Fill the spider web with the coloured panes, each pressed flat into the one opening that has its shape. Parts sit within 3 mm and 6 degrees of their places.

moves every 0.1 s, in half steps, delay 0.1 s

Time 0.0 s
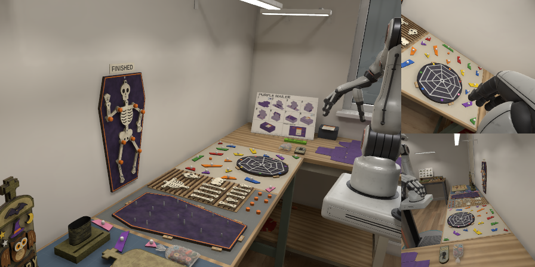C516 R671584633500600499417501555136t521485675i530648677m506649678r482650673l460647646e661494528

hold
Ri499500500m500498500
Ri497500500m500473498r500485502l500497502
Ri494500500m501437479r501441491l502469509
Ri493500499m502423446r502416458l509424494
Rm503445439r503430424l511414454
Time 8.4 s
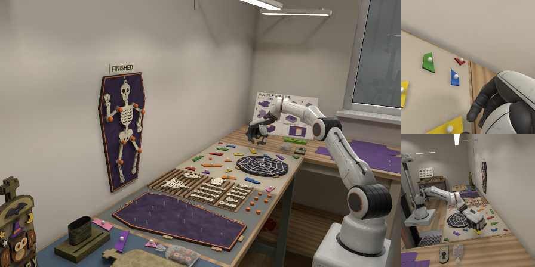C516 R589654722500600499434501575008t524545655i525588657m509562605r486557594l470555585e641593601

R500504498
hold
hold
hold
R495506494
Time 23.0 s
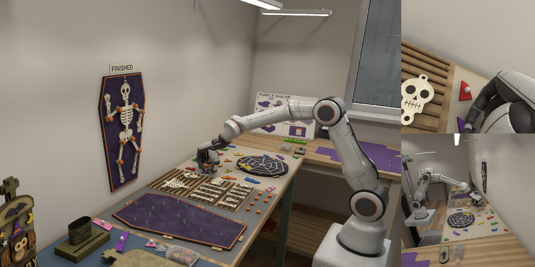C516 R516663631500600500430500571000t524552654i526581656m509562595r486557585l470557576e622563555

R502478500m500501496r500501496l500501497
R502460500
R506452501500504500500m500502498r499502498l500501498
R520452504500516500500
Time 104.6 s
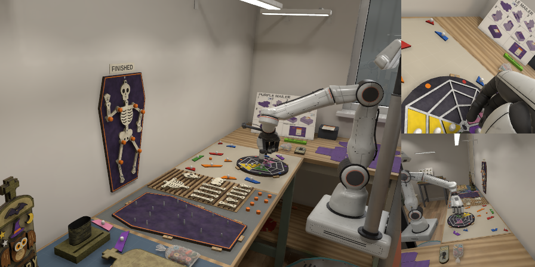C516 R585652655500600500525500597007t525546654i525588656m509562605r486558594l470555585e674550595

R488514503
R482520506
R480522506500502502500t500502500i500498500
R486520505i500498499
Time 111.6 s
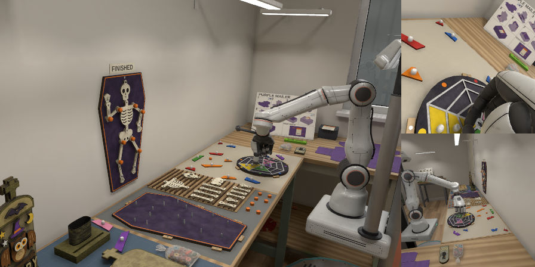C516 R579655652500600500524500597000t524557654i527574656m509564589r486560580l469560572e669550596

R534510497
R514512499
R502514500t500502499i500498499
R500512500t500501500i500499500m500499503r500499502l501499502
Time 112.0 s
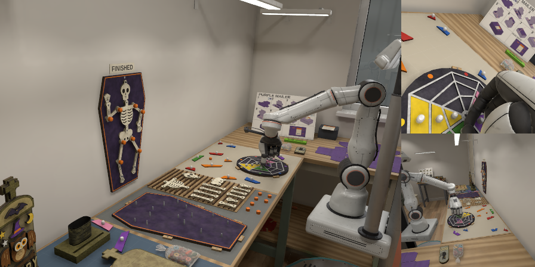C516 R587657651499600500524500597000t524557654i527574656m509564589r486561579l469560572e676550594

R500512500t500502500i500498500m500498505r500498504l501498503
R500508500t501504499i501497499m500499503r500499502
R500498500m500500499r500501499l500500499
R502488502m500501497
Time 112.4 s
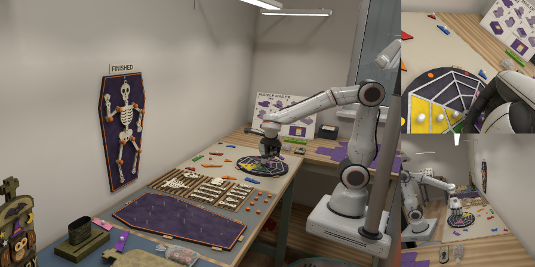C516 R587657651499600500524500597000t524557653i527574655m509563593r486559583l469558575e675550594

R507484513r499501498l500501498
R517486529m500501498r499501498
R526494548
R531498559
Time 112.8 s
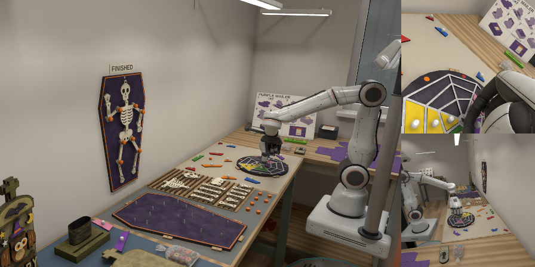C516 R588655654500600500524500597000t524558654i527575656m509564590r485561580l469559573e677550594

R529502554
R522504540
R510508521t501501499i500498499l501500499
R503512506i499499500m500499503r500499502l501499502
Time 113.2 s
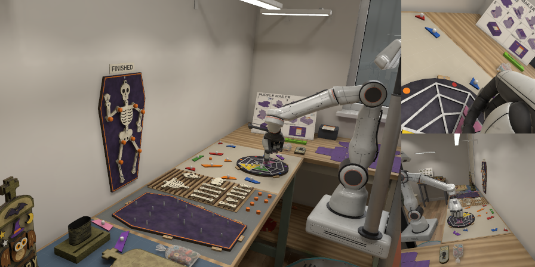C516 R594656665500600499524501597000t524558654i527575656m509564589r485561580l469559573e678550593

R500514500t500500499i500499500m500499505r501498504l501499503
R500512500t500501500m500499505r501498504l501499504
R502512500t500503499i500498499
Ri500497499m500500499r500501499l500500499
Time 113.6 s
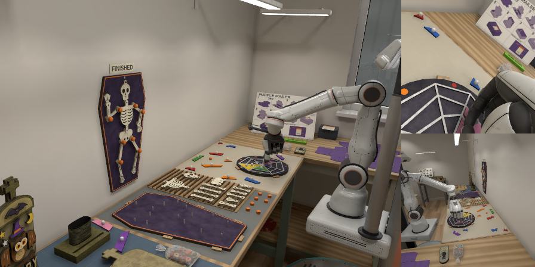C516 R594657666499600500524500597000t524556653i527574655m509563594r486559583l469558575e677550594

R500498498t501504499m500501497r499501497l500501497
R502488500m500501496
R511484511r499501497
R522486520m500500498l501501499
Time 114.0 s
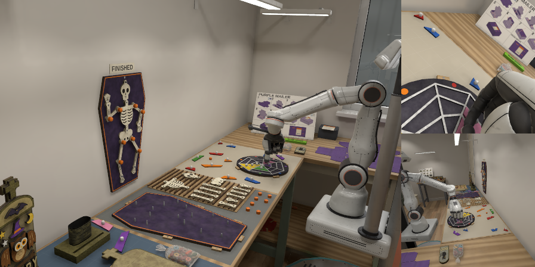C516 R594657666500600500524500597000t524557654i527574656m509564591r486560581l469559574e678550593

R526496524
R524504524m500500499r500501499
R515510515
R507512505
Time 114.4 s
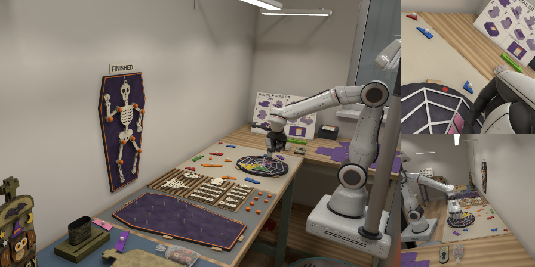C516 R599656670500600500524500597000t524557654i527574656m509564590r485561580l469560573e680550592

R502512500t500502500i500498500
R500512500t500501500i500499500m500499503r500499502l500499502
R500512500t501504499i501497499m500499504r500499503l501498503
Rm500500502r500500501l501499501
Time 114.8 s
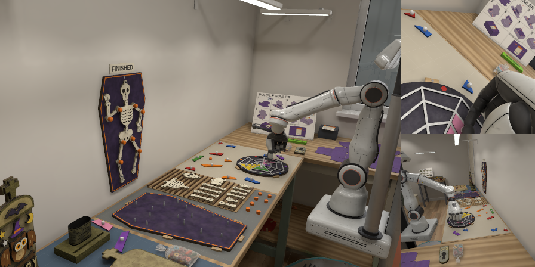C516 R599657671499600500524500597000t524557654i527574655m509563590r486561580l469559573e679550592

R502510500m500501499r500501499l501500499
Rm500501497r500501498l500501498
Rr500501498
hold
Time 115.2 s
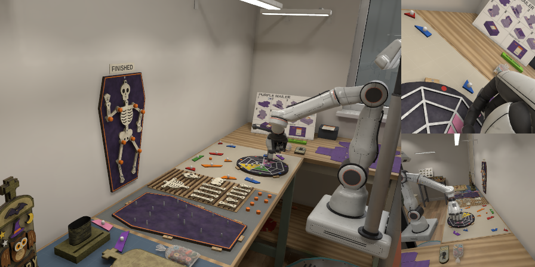C516 R599657671499600500524500597000t524557653i527574655m509564590r486561581l469559573e679550592

hold
R500502500t501500500i499501500m500499503r500499502l501499502
R500494500t500494501i498508501m500499508r500497508l502496504
R500480500t500489502i498513501m499498514r500498508l501497510
R496466500500498500500t500490501r500499505
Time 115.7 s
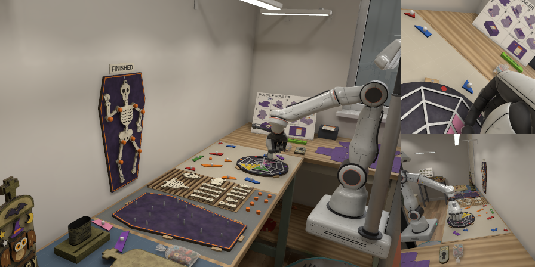C516 R599657671500600500524500597000t524554654i526579656m509562595r486559585l470556576e679550592

R476466502500494500500m500500507r500500503l500500506
R452476504500490500500m500500503r500500503
R418488507500482500500l501500502
R390496510500476500500r499500503
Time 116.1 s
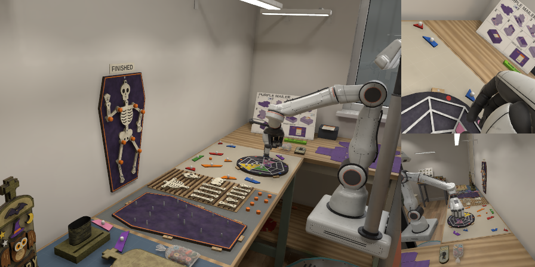C516 R592650672500600500518500598007t524546655i525587656m509561605r486559590l470555584e678550593

R374502511500472500500
R371506511500472502500r500499502
R374512511500472502500
R386518510500474504500r500499501
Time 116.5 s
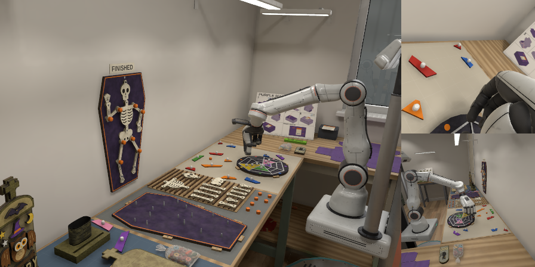C516 R565651674501600500499500600007t524546655i525587656m509561605r486558593l470556585e662551600

R416518507500482504500
R450512504500488504500
R478502502
hold
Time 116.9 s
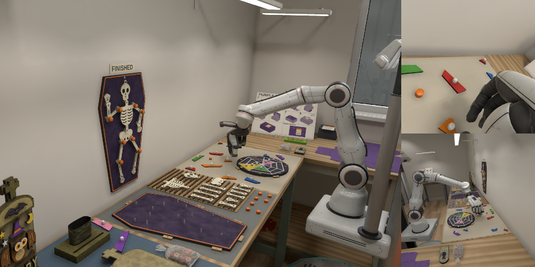C516 R549655675502600499486501599007t524546655i525587656m509561605r486557593l470556585e648555605

hold
hold
hold
R496508498
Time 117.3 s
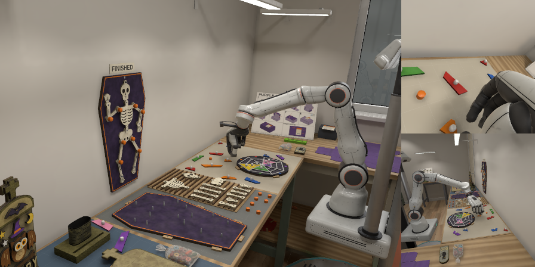C516 R549655675500600500486500599007t524546655i525587656m509561605r486557593l470556585e648555605

R490516497
R484520497
R482520498t500502500i500498500
R488522497t500503499i500498499m500500499r500500499l500500499
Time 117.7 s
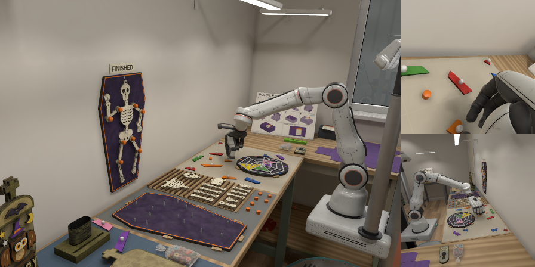C516 R546658674500600500486500599007t524546655i525587656m509561605r486557593l470556585e646556606

R496518498t500502500i500498500m500501500r500500501l500499500
R500512500t500501500r500499500l500500499
R500506500t500502499i500497499m500500497r500500498l501501497
Rt500499500i500499500m500500501r500500501l501500500
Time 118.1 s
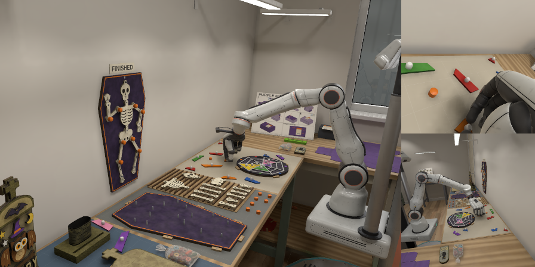C516 R544662674500600500486500599004t525548655i525585656m509562605r486557593l470555584e643557607

Rt500502499i500498499m500500499r500500499l501500500
Rt500503499i500497499m500500496r500500496l500501497
Rt500504499r500500496l501500496
Rm500500495r500500496l501501496
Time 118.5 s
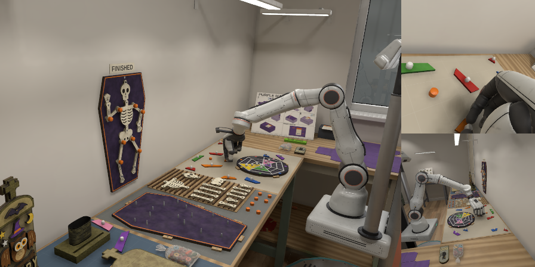C516 R544663674500600500486500599000t525550653i526582655m509562601r486557590l470556581e643557607

Rt500503500i500498500m500500496r500501496l501501497
Rm500500496l501501497
Ri500497500m500500496r500501496l500501497
Rt500503499m500500496r500501496l500501497
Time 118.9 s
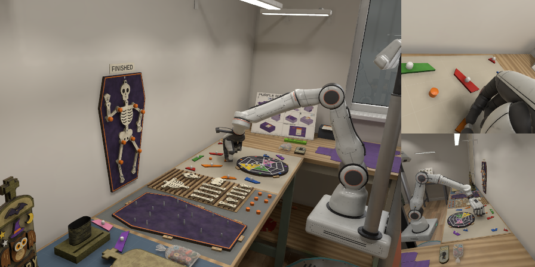C516 R544663674500600500486500599000t524552654i526581655m509562596r486558586l470557577e643557607

Ri501497499m500500496r500501496l500501497
R504492500t501504499i501497499m500501496r500501496l500501497
R504480500r499501497
R504466500500502502500i500496499m500502498r499502498l500501498
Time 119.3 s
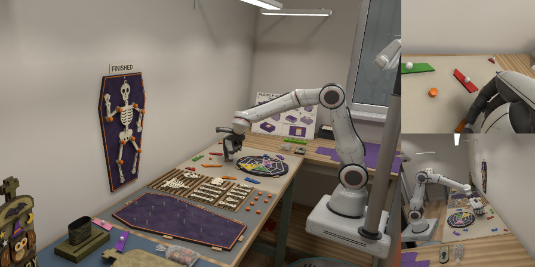C516 R544662674500600500486500599000t524552654i526581656m509562591r486559581l469559573e643557607

R506456497500508502500
R514458495500522500500
R522466494500536498500
R527480492500552500500
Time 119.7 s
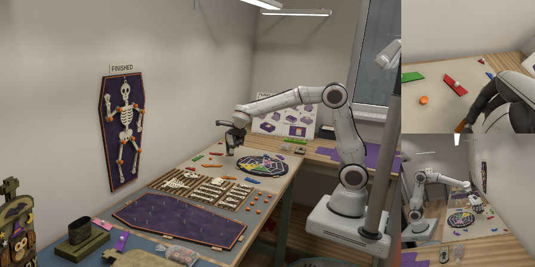C516 R546653673499600500497500600000t525552654i526581656m509564589r486560580l469560572e645556606

R533492489500562500500
R535500487500566498500
R535500489498566498500
R535502489498566498500
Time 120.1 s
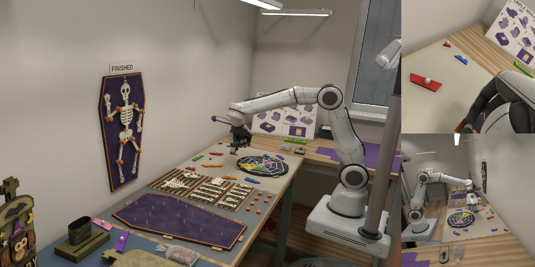C516 R553651671498600501542500591000t525552654i526581656m509564589r486560580l469560572e640558606

R535502489498566496500
R535502489498566496500
R535502491498566498500
R537500489498566498500
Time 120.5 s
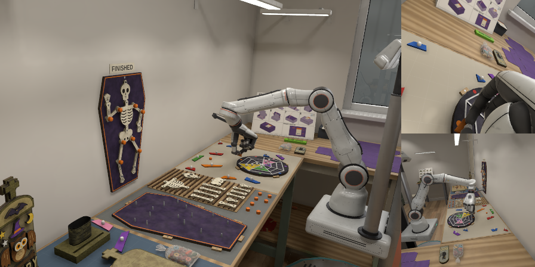C516 R560651669499600501580500561000t525552654i526581656m509564589r486560580l469560572e633562609

R537500489498568498500
R537500489498566498500
R537502489498568498500
R537502489498566498500
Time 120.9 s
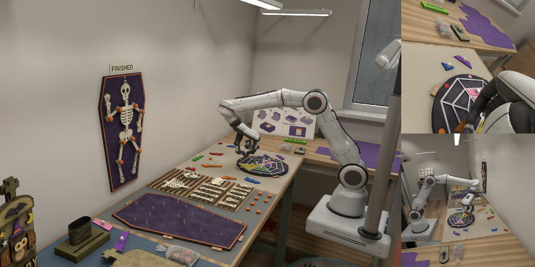C516 R568651666499600502599500515000t525552654i526581656m509564589r486560580l469560572e629565614

R535502491498566498500
R537502489498568500500
R537504489498566500500
R535508489496562500500
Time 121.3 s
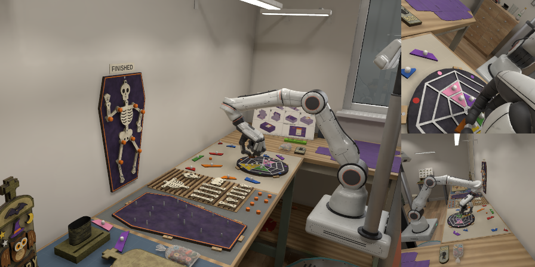C516 R575652664500600502594501466000t525552654i526581656m509564589r486560580l469560572e630566619

R531512491496556500500
R524512494498542500500
R516508495498526500500
hold
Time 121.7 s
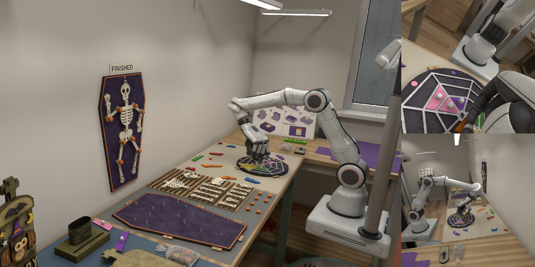C516 R580654662501600501575500434000t525552654i526581656m509564589r486560580l469559572e634565622

R504500500500502500500
R502498500
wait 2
R502506500
R502514500
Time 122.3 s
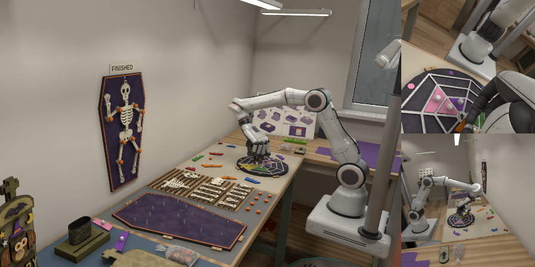C516 R581654662501600501574500432000t525552654i526581656m509564589r486560580l469559572e634565623

R502516498
R502514500
R502512500
R502512500
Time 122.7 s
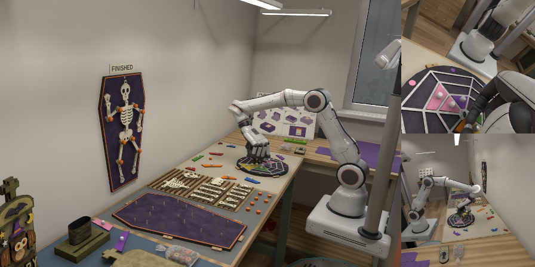C516 R581658662501600501574500432000t525552654i526581656m509564589r486560580l469559572e634565623

R502512498
R502512498
R502510500
hold
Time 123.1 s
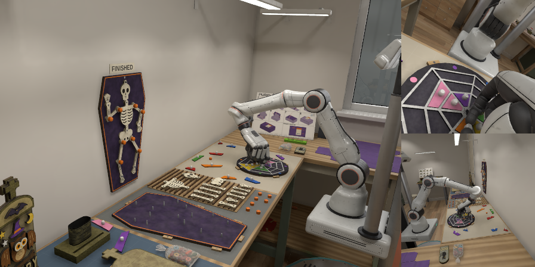C516 R581660662501600501574500432000t525552654i526580655m509564589r486560580l469559572e633566623

hold
R502502500t500502500i500498500
R502498500t500500501i500499500
R502498500t500499500i500501500
Rt500498500i500502500
Rt500498499i500502499
Rt500497500i499503500
R502498500t500496500i499504500
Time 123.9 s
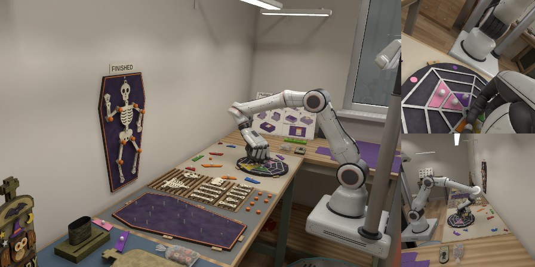C516 R581660662501600501574500432002t525550654i526582655m509564589r486560580l469559572e633566623

Rt500498500m500499502r500499501l500499501
R502496500t500499500
R502490500m500500501
R502482500m500499504r500499503l501498503
